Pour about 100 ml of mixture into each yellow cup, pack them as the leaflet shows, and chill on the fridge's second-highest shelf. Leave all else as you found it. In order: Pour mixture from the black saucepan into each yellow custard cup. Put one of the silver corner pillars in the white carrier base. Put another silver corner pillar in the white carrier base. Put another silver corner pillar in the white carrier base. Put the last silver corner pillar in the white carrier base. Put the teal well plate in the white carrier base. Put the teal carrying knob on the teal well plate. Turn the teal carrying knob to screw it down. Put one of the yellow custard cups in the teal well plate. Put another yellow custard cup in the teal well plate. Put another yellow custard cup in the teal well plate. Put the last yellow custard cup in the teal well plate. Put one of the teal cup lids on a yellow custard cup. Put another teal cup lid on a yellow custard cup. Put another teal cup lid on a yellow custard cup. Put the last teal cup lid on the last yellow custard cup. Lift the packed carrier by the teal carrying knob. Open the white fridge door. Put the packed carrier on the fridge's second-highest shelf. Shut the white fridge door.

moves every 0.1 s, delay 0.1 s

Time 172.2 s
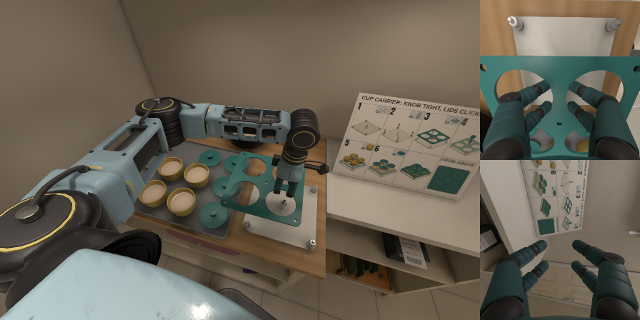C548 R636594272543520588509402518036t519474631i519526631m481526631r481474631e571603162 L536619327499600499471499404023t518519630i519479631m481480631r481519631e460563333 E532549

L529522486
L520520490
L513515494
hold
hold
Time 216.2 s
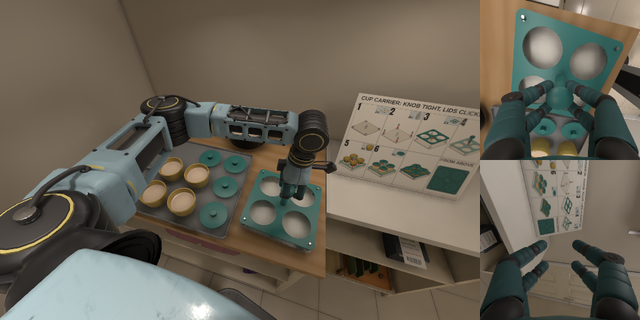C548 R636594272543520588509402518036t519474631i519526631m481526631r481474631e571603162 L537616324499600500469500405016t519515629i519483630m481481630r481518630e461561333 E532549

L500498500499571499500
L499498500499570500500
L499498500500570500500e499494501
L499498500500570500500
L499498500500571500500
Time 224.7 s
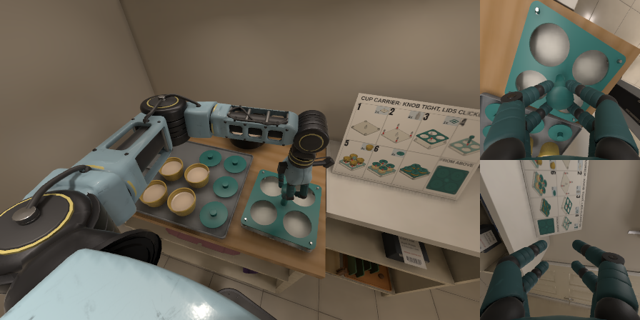C548 R636594273543520588509402518036t519474631i519526631m481526631r481474631e571604163 L537616325500600500491500400016t520515629i519483630m481482630r481518630e461561334 E532549

L498507500500571500500e501498500
L498507500500571500500e501497500
L499507500499571500500e501497500
L499507500499572501500e501499500
L499507501499572501500e502499500
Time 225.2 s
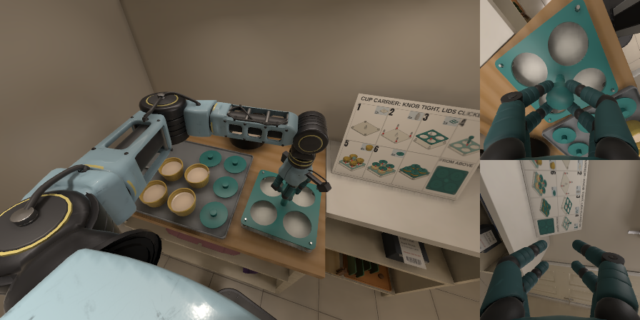C548 R636595273543520588509402518036t519474631i519526631m481526631r481474631e571604163 L537617324500600501410500457016t520515629i519483630m481482630r481518630e461560334 E532549

L499507501500571501500e501499500
L499507501499571500500e501499500
L499507501499571500500e501499500
L499507501499571500500e501499500
L499507501500571501500e501499500
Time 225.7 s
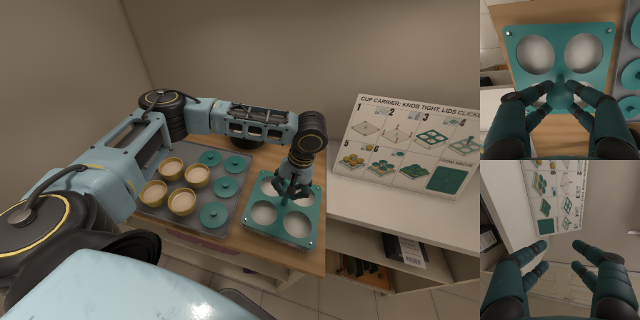C548 R636595273543520588509402518036t519474631i519526631m481526631r481474631e572604163 L537617325501600500418500557016t520515629i519483630m481482629r481518630e461558334 E532549

L499507500500571501500e501499500
L499507500500571501500e502499500
L499506500500572501500e501499500
L499506500500572501500e501499500
L499506500500572500500e500500500
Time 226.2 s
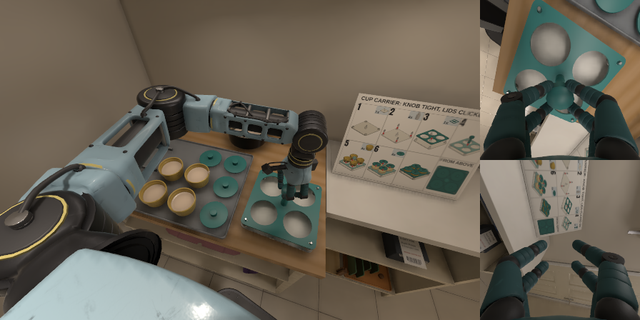C548 R636594273543520588509402518036t519474631i519526631m481526631r481474631e571603163 L537616324500600500506500600015t521515629i519483630m481483629r481518630e461556334 E532549

L499506500500568500500e500500500
L499506501500550500500
Li500537477m500531481r500463477
hold
hold
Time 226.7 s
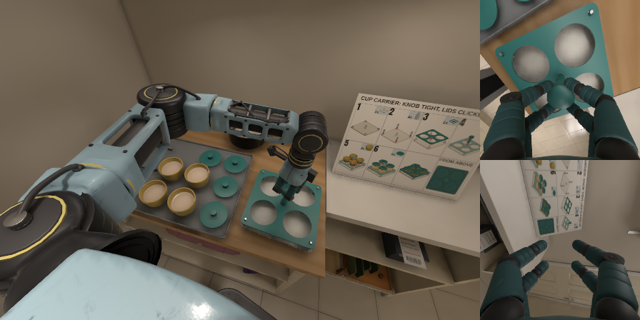C548 R636594273543520588509402518036t519474631i519526631m481526631r481474631e571604163 L537617324500600500570500572014t524513628i519482630m481487628r481517630e462556334 E532549

hold
L499504502500501500500
L499503501500497500500m501529482
L499501500500492500500
L498499499499489500500t496484492i501529485m501523488r501471485
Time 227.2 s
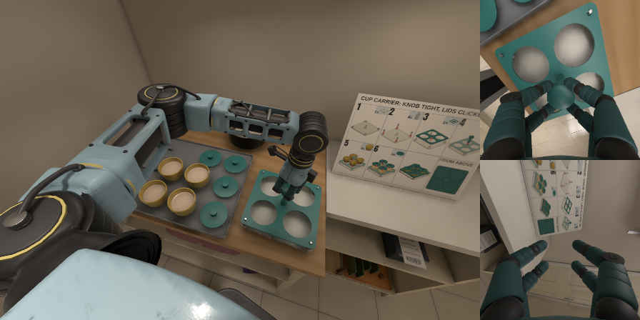C548 R636594273543520588509402518036t519474631i519526631m481526631r481474631e571604163 L537617324500600501567500574015t524513628i519482630m481487628r481517630e462556334 E532549

L498499499499491500500t498494498i500511497m500508497r500490497
Lt500500499i500499500m500499500r500502500
L498499499t500502500i500497500m500498500r500504500
L498498499t500499499i500499499m500501499r500501499
L498495500t499500500i500498500m500499500r500502500
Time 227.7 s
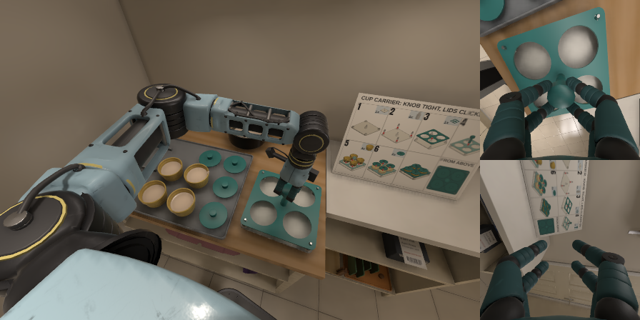C548 R636594272543520588509402518036t519474631i519526631m481526631r481474631e571603162 L537616323499600500560501580021t524517629i519480630m481484629r481519630e461556334 E532549

L498489500t499510500i500490500m500490500r500509500
L498478500t497526501i500474500m500473501r500525500
L494470500500499499500t496542500i500466501m500456499r500539499
L481471504500496499500t496532501i500471501m500465501r500531500
L465478509500493500500t497518500m500480500r500518500
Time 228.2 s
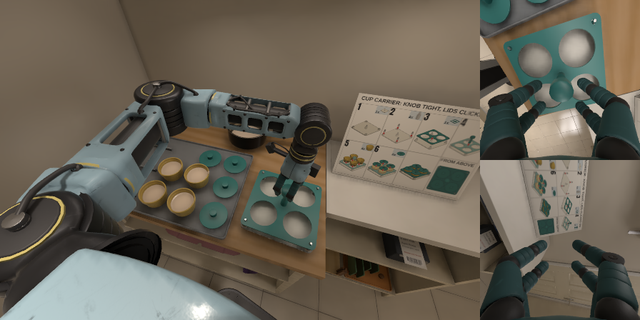C548 R636594272543520588509402518036t519474631i519526631m481526631r481474631e571603162 L536609324500600500559500581076t521547631i519455631m481455631r481546631e459553334 E532549

L449488515500491500500e450494501
L438496518500489501500e440497496
L433501519500488501500e435499491
L431503519500487501500e434500484
L431503519499487501500e435500479
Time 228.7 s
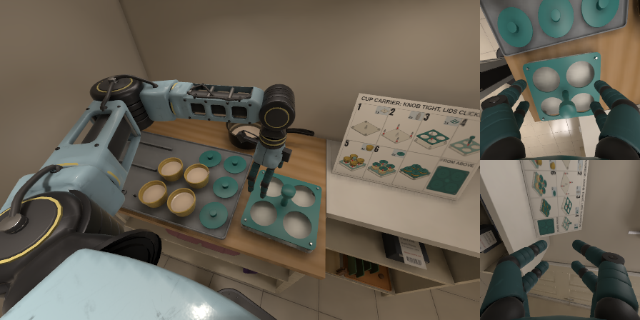C548 R636595272543520588509402518036t519474631i519526631m481526631r481474631e571603162 L517605329501600500548499587098t519558631i519443632m481443631r481557631e440552333 E532549

L431502519499487501500
L431502519499487501500
L432502519500487501500
L432502519500487501500
L432503518500487501500
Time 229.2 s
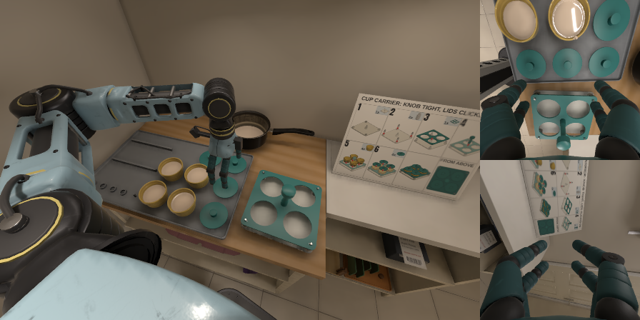C548 R636595272543520588509402518036t519474631i519526631m481526631r481474631e572603162 L485606338501600500529500596098t519558631i519443632m481443631r481557631e409552317 E532549

L431503519500487501500
L431503519500487501500
L431505519500487501500
L432508517500487501500e476500462
L438514514500488501500e480501466
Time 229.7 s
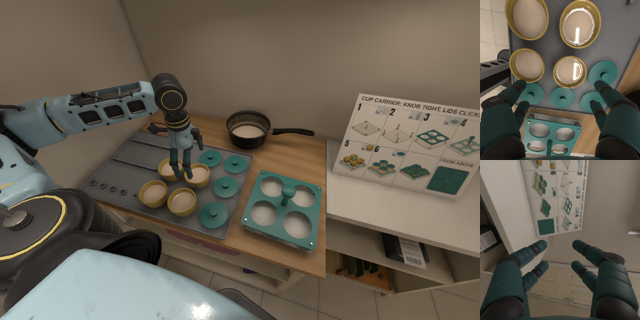C548 R636595272543520588509402518036t519474631i519526631m481526631r481474631e572603162 L460607346501600500512500599098t519558631i519443632m481443631r481557631e396551303 E532549

L446519510500489501500e485501472
L456524507500491501500e489500479
L464526504501492501500e492500484
L474522502
L483515500501496501500
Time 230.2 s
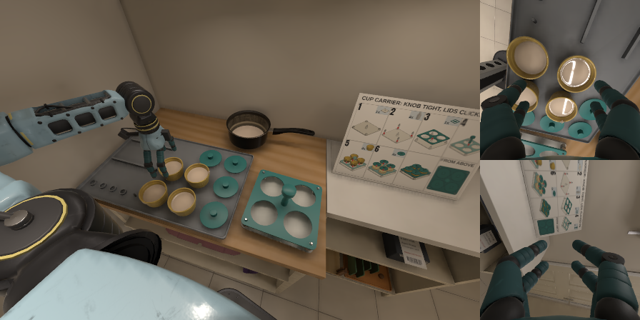C548 R636594272543520588509402518036t519474631i519526631m481526631r481474631e572603163 L437615351501600499497501600099t519558631i519443632m481443631r481557631e390551291 E532549

hold
hold
L499500499
hold
hold
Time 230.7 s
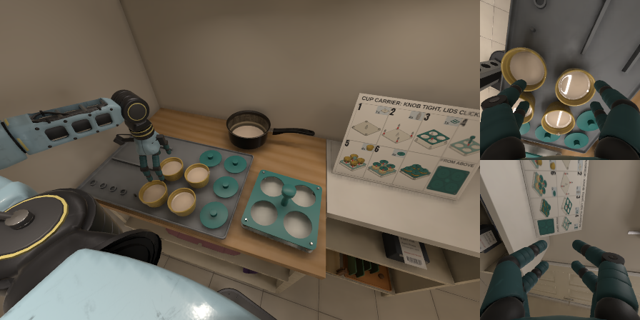C548 R636594272543520588509402518036t519474631i519526631m481526631r481474631e572603163 L433619351500600500494500600099t519558631i519443632m481443631r481557631e389551289 E532549

hold
L500500499
L501501499
hold
hold
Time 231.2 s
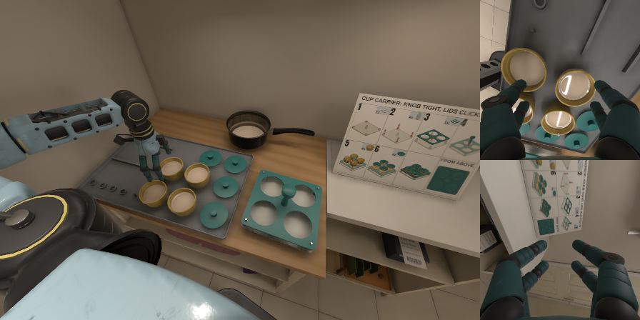C548 R636594272543520588509402518036t519474631i519526631m481526631r481474631e572603163 L433620351500600500493500600099t519558631i519443632m481443631r481557631e389551289 E532549

L501500499
hold
hold
B499500500
B491497500
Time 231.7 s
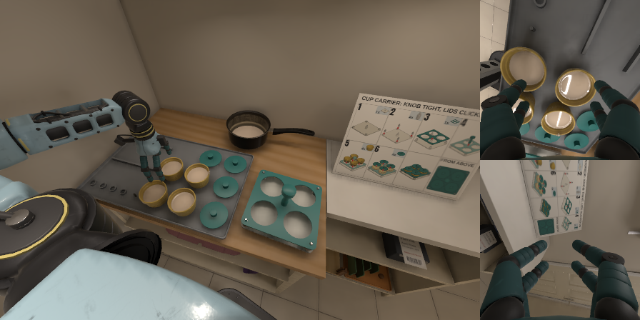C548 R636594272543520588509402518036t519474631i519526631m481526631r481474631e572603163 L433620351500600500493500600099t519558631i519443632m481443631r481557631e389551290 E532549

B476493499
B463489499
B458487498
B463488499
B476493499
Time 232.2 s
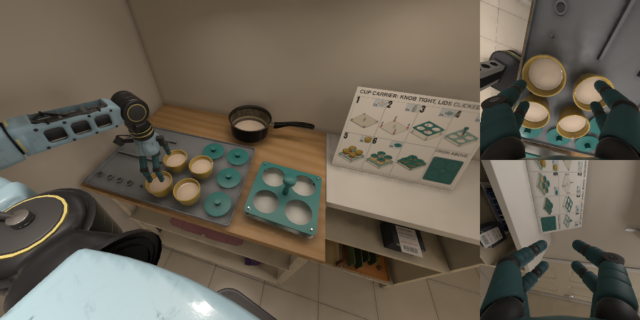C548 R636594272543520588509402518036t519474631i519526631m481526631r481474631e572603161 L433619351500600501493499600099t519558631i519443632m481443631r481557631e389551288 E532549

hold
hold
hold
hold
hold
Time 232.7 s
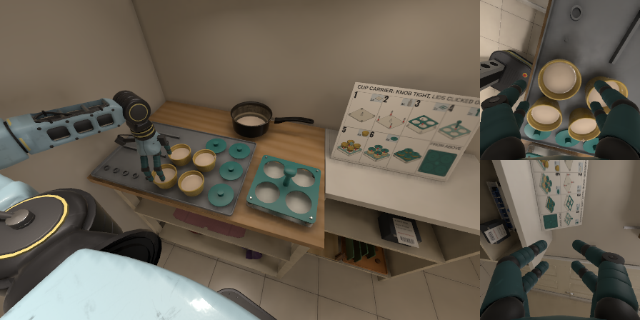C549 R636595272543521588509402519036t519474631i519526631m481526631r481474631e572603161 L433620350500600500494500600099t519558631i519443632m481443631r481557631e389551288 E532549

hold
hold
hold
hold
hold
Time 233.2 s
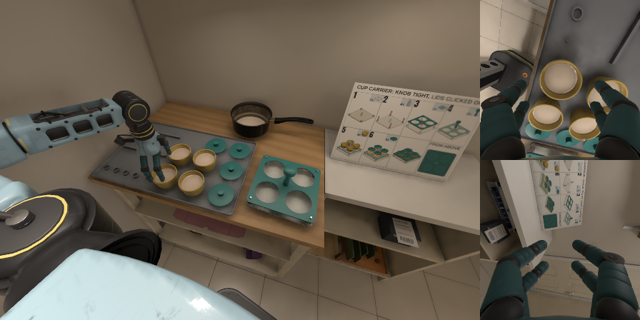C548 R636594272543520588509402518036t519474631i519526631m481526631r481474631e572603163 L433620351500600500494500600099t519558631i519443632m481443631r481557631e389551290 E532549

hold
L500503499
L499508499
L498516500
L498521500
